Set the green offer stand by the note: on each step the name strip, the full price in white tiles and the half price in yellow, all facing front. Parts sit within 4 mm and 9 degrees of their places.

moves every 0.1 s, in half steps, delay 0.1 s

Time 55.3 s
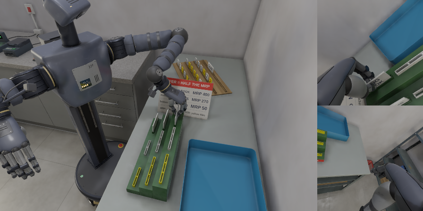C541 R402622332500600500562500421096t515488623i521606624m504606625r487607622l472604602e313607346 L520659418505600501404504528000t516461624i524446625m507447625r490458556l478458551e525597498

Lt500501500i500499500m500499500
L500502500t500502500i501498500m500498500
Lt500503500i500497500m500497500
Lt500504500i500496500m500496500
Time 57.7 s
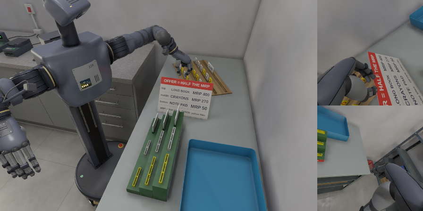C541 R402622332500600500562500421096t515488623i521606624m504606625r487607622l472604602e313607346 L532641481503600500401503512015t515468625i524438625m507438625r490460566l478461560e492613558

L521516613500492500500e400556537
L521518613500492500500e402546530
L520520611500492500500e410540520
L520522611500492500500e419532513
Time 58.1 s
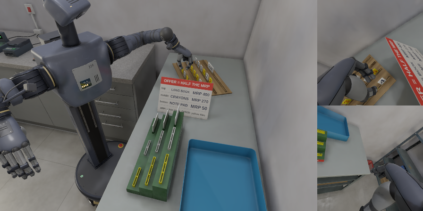C541 R402622332500600500562500421096t515488623i521606624m504606625r487607622l472604602e313607346 L537645505503600500400503506015t515468625i524438625m507438625r490460566l478461560e470625567

L520522611500492500500e430524507
L520524611500490500500e440520503
L520526611500490500500e450518500
L520526611502492499500e457516499
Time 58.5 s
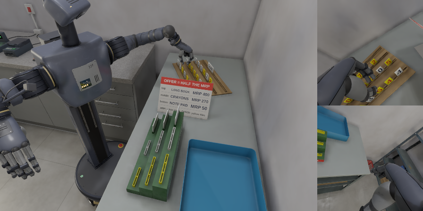C541 R402622332500600500562500421096t515488623i521606624m504606625r487607622l472604602e313607346 L541650528502600500400502499015t515468625i524438625m507438625r490460566l478461560e454631570

L520526611502492499500e467512499
L520528611500492500500e477508498
L522530610500492500500e487506497
L520532608500492500500e493506498
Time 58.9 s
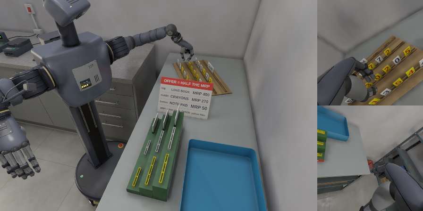C541 R402622332500600500562500421096t515488623i521606624m504606625r487607622l472604602e313607346 L545655552502600500400502494015t515468625i524438625m507438625r490460566l478461560e447634569

L520534608500492500500e502504499
L520534608502492499500e510502499
L520534608502492499500e517502499
L519536607500492500500e524500498
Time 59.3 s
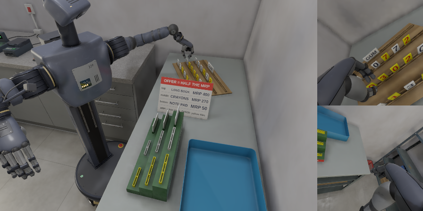C541 R402622332500600500562500421096t515488623i521606624m504606625r487607622l472604602e313607346 L550663575502600500401502488015t515468625i524438625m507438625r490460566l478461560e447635569

L521538605500490500500e534498497
L521538600503492500500e541498497
L517540580503494500500
L511540553
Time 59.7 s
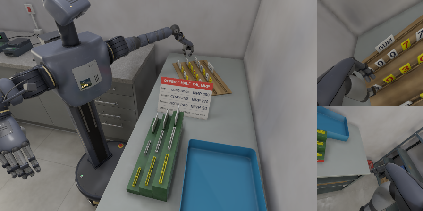C541 R402622332500600500562500421096t515488623i521606624m504606625r487607622l472604602e313607346 L554671597501600500402501483015t515468625i524438625m507438625r490460566l478461560e454634568

L506526526
hold
hold
L500498500
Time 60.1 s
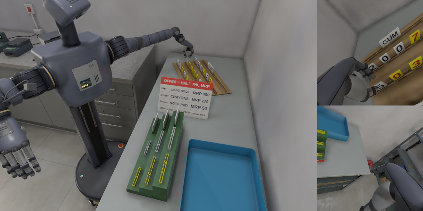C541 R402622332500600500562500421096t515488623i521606624m504606625r487607622l472604602e313607346 L555676602501600500402501482015t515468625i524438625m507438625r490460566l478461560e458635568

hold
L502502499
L503516497
L503532497
